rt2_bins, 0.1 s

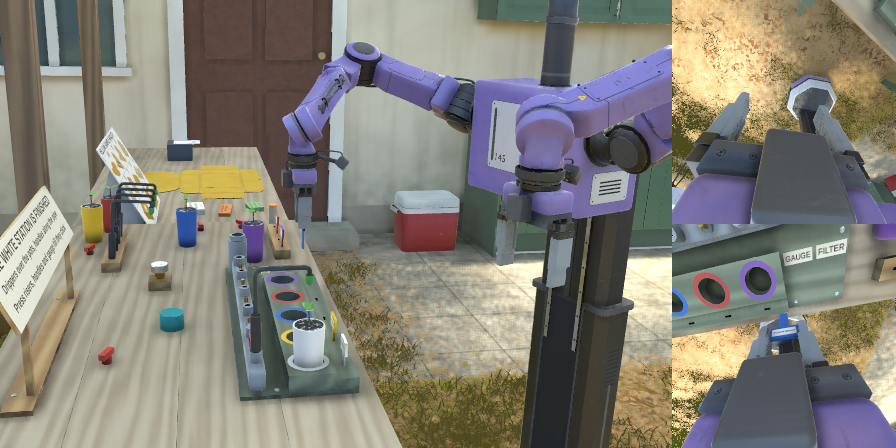R 499 -280 166, -2 0 -100, -35 -94 1, 39. L 472 381 260, 0 0 -100, 0 -100 0, 94. Base. Camera 1264 1130 626, -50 -82 -28, -86 51 2

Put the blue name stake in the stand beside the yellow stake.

0 134 149 128 128 128 128 162 128 128 128 128 128 128 0 128 128 128
